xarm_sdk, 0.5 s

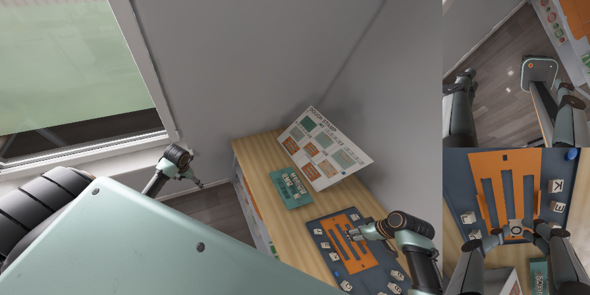R 410 -481 95, 0 0 -100, -59 81 0, 17, tips 0 -17 145, 12 17 146, -12 17 146. L 322 290 154, 0 0 -100, 0 -100 0, 126, tips 0 75 145, 12 -74 147, -12 -74 147. Base. Camera 119 27 844, 54 23 -81, 39 -92 0
right.set_servo_cartesian([410.4, -480.9, 94.8, -180.0, 0.1, -144.1])
right.set_gripper_position(116)
right.move_thumb(0.0, -17.3, 145.1)
right.move_index(11.5, 16.7, 146.4)
right.move_middle(-11.5, 17.2, 146.3)
left.set_servo_cartesian([321.9, 289.6, 154.3, -180.0, 0.1, 0.0])
left.set_gripper_position(850)
left.move_thumb(0.0, 75.1, 145.4)
left.move_index(11.5, -74.1, 146.5)
left.move_middle(-11.5, -74.1, 146.5)
base.move(0.0, 0.0, 0.0)

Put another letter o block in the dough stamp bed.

right.set_servo_cartesian([469.7, -368.0, 94.8, -180.1, 0.2, -141.9])
right.set_gripper_position(14)
right.move_thumb(0.0, -9.8, 142.1)
right.move_index(11.5, 10.3, 144.4)
right.move_middle(-11.5, 10.7, 143.8)
left.set_servo_cartesian([321.9, 290.2, 154.0, -180.1, 0.2, 0.0])
base.move(0.1, 0.0, 0.0)
